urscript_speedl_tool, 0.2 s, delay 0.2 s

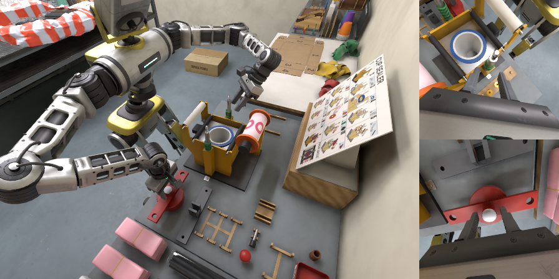R -185 668 358, 0 100 0, -45 0 -89, 48. L 83 518 653, -54 83 -13, -21 2 98, 40. Base. Camera 749, -3 74 67, 100 5 0

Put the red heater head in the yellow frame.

speedl(in_tool([0.000, 0.002, 0.004, 0.00, 0.00, 0.00]), a=5) # right
rq_move(143) # right
speedl(in_tool([-0.168, 0.114, 0.086, -0.11, -0.76, 0.37]), a=5) # left
rq_move(162) # left
set_base([0.000, 0.000, 0.00])
